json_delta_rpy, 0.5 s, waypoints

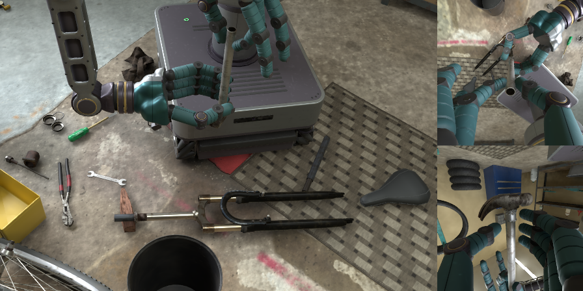R 490 -167 515, 10 99 -5, -99 10 2, 41, tips 0 -36 232, 37 34 234, 0 33 234, -37 34 234. L 491 -161 714, 0 1 -100, -75 -67 -1, 16, tips 0 25 231, 37 -125 232, 0 -19 234, -37 -125 232. Camera 1372 -420 1402, -62 18 -76, 20 98 7

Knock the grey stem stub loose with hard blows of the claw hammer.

{"right": {"position": {"x": 0.0, "y": 0.1, "z": 0.0}, "grip": 0.21, "thumb": {"thumb_x": 0.0, "thumb_y": -0.2, "thumb_z": -0.3}, "index": {"index_x": 0.0, "index_y": -0.6, "index_z": -0.1}, "middle": {"middle_x": 0.0, "middle_y": 0.3, "middle_z": -0.3}, "ring": {"ring_x": 0.0, "ring_y": 0.2, "ring_z": -0.1}}, "left": {"position": {"x": 0.0, "y": -0.4, "z": 1.3}, "rotation": {"roll": -0.1, "pitch": 0.1, "yaw": -21.2}, "grip": 0.01, "thumb": {"thumb_x": 0.0, "thumb_y": -17.5, "thumb_z": -7.2}, "index": {"index_x": 0.0, "index_y": 0.5, "index_z": 0.2}, "middle": {"middle_x": 0.0, "middle_y": 26.4, "middle_z": -11.3}, "ring": {"ring_x": 0.0, "ring_y": 0.4, "ring_z": 0.2}}}
